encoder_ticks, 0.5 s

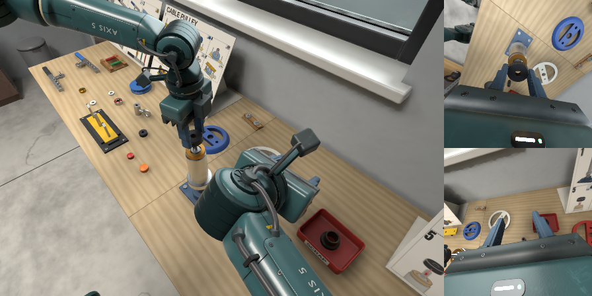R joints 71 59 -83 127 23 -74 -98, 522 -230 292, 82 -7 -57, -9 -100 -2, 58. L joints 103 7 -113 74 -71 73 160, 510 5 249, 0 0 -100, 99 15 0, 40. Torso joints 482. Base. Camera 242 -299 654, 51 42 -75, 61 -79 -3
2855,2722,1109,3492,2304,1203,934,58,3215,2129,759,2886,1240,2884,3863,40,482,0,0,2048

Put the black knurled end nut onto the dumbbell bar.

2855,2722,1109,3492,2304,1203,934,58,3209,2130,755,2889,1235,2877,3865,31,482,0,0,2048
